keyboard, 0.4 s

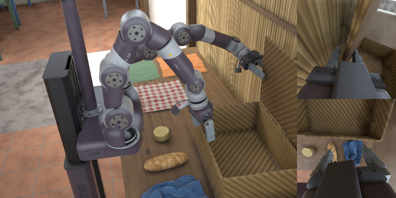R 152 747 912, 17 98 3, 36 -3 -93, 92. L 468 683 1197, 50 31 -81, -85 3 -52, 43. Base. Camera 1011, -4 54 84, 100 8 0

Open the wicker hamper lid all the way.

L> d6 w1
